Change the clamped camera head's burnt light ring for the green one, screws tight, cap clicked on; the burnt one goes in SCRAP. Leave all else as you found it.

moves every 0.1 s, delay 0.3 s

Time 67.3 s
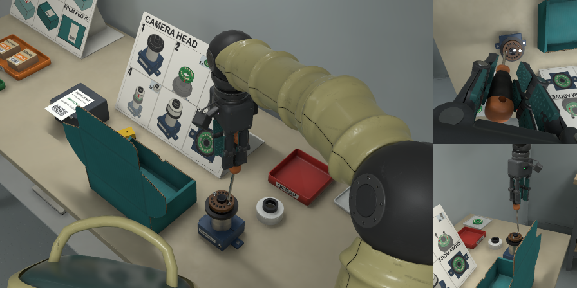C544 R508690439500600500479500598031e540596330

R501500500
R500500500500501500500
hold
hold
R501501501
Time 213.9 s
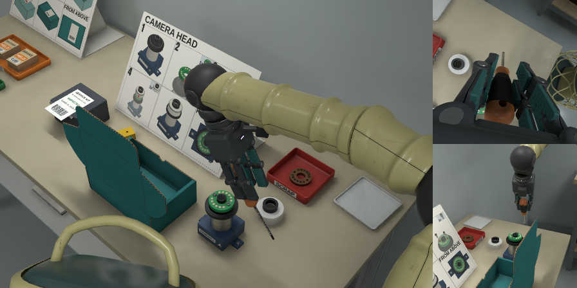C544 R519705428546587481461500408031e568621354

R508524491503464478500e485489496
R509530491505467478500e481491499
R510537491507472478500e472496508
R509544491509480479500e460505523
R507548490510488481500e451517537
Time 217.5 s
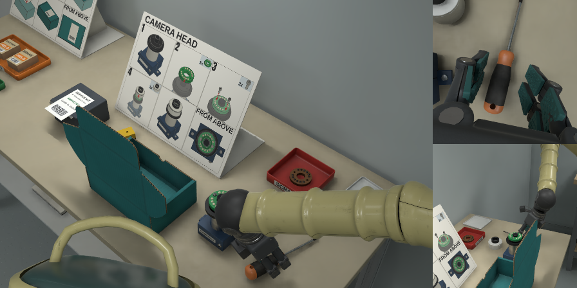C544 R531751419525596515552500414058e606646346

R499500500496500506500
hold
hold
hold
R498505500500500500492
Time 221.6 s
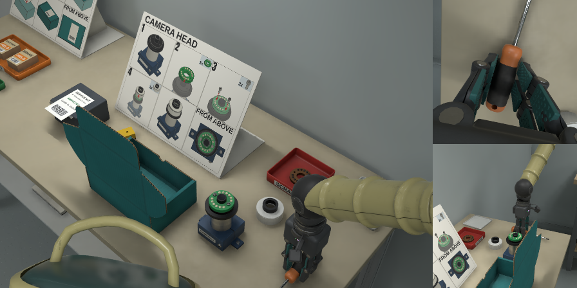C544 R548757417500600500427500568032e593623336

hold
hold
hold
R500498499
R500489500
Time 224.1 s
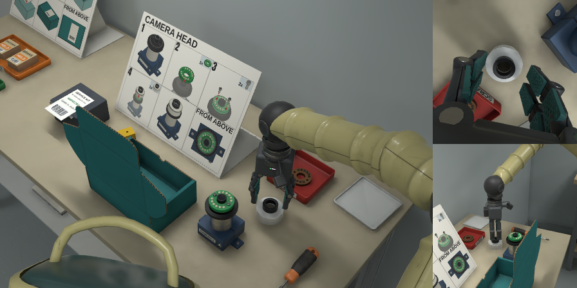C544 R534745457500600500403500523081e585639360

R500522500
R499517501
R500510500
hold
hold
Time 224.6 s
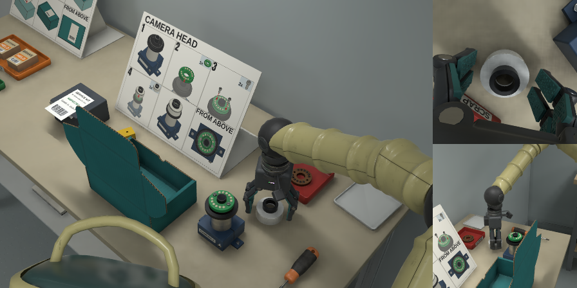C544 R534757457500600500403500523086e585644364

hold
R500500500500500500460
R500500500500500500460
R500500500500500500460
R499500500500500500460
R499498500500500500490
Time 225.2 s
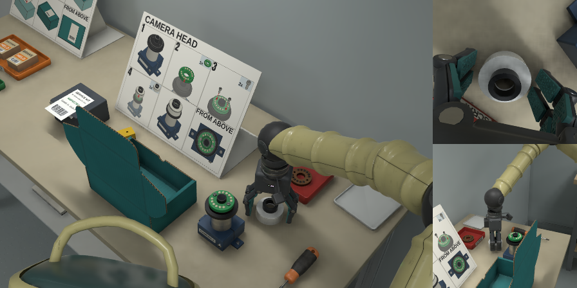C544 R535758457500600500403500523075e585644364

R499490500500500500490
R499479500500500500490e502493493
R496468499e501488490
R494460498e498483488
R492454497e495480486
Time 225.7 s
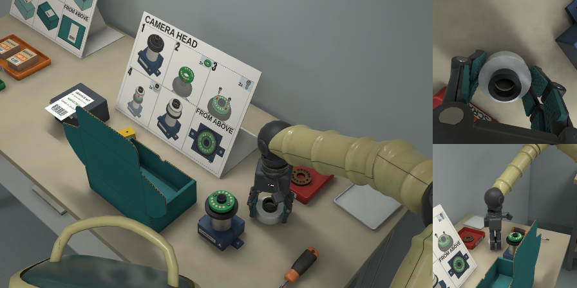C544 R534755457500600500403500523064e585642363

R490454496e494481487
R486454496e492481488
R481457495e489482490
R473464492e486483492
R467470489e483483494
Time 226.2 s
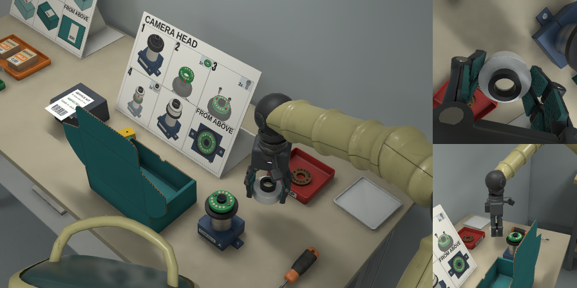C544 R531735456500600500403500523064e584634357

R463478488e482485497
R462485488
R469491490
R478494493
R489496497
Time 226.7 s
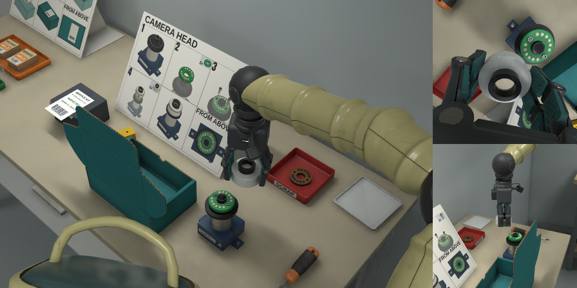C544 R514716451500600500403500523064e573623353

hold
R500500500
hold
R500501499
R498510495
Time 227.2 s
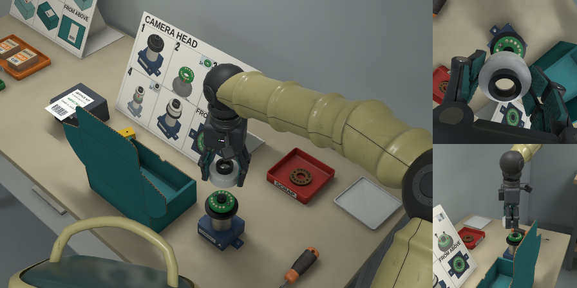C544 R506714448500600500403500523064e570622353

R497520490e504503502
R496525489e504505503
R497524491e502505503
R498521495e501504504
R500516498e501504505
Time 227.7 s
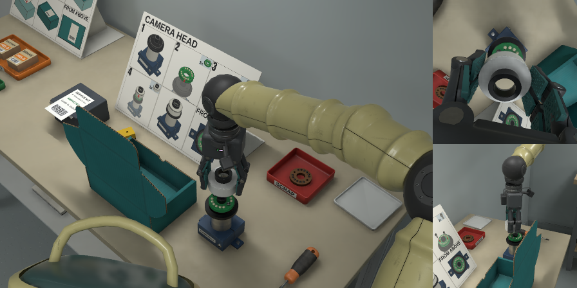C544 R505721445500600500403500523064e571623354

R500514500
R500512500
R500509500
R500506500
R500505500
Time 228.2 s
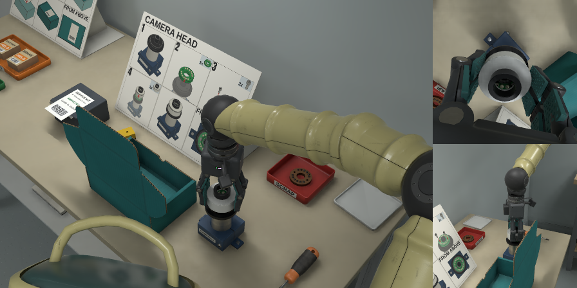C544 R505730444500600500403500523064e571625357

R500506500
R500508500
R500509500
R500509500
hold
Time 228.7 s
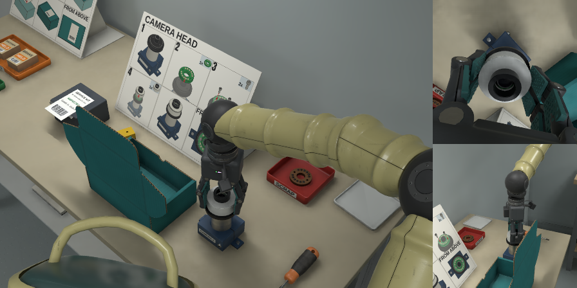C544 R505732444500600500403500523064e570625357

hold
R500506500
R500503500
R500500500
R500497500
R500496500
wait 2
R500496500500500500522
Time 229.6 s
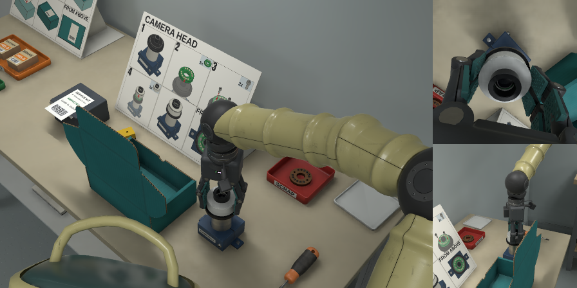C544 R505732444500600500403500523064e570625357

Re504502500
hold
hold
R499495500
R499485500
R500474500
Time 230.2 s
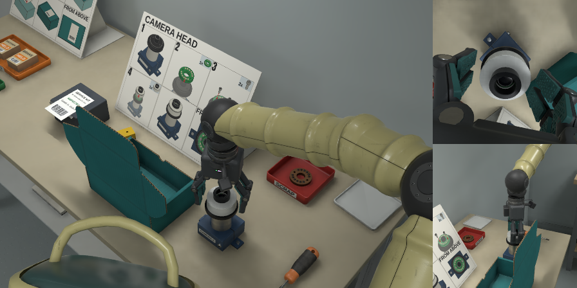C544 R505731444500600500403500523086e571625357

R500464500e501490488
R500458500e501490487
R500458499e499489487
R499464500e498491489
R499473500
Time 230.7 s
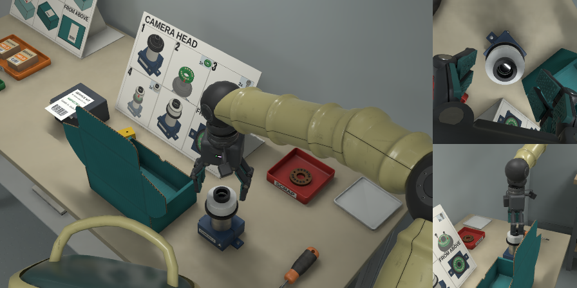C544 R505716444500600500403500523086e571621352

R500484501
R500494500
hold
hold
hold
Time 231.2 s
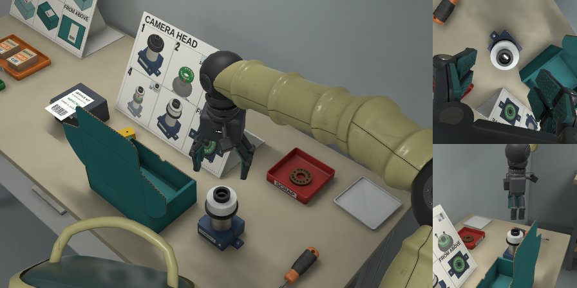C544 R505703444500600500403500523086e570617348

hold
hold
hold
hold
hold
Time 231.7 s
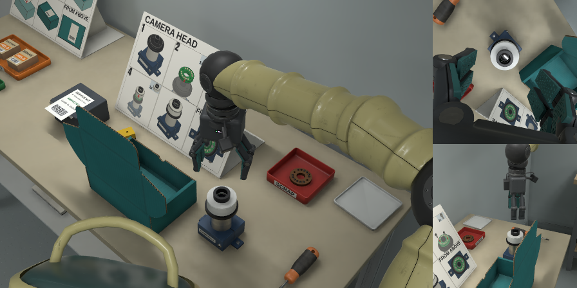C544 R505703444500600500403500523086e570617348

hold
hold
hold
hold
hold
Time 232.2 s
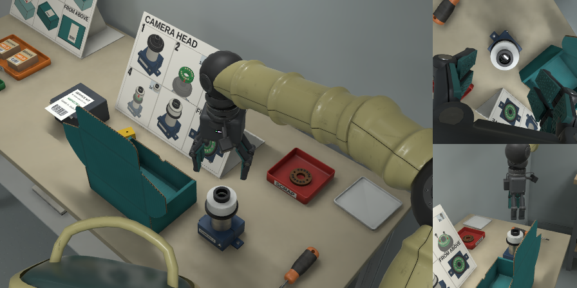C544 R505703444500600500403500523086e570617348

done
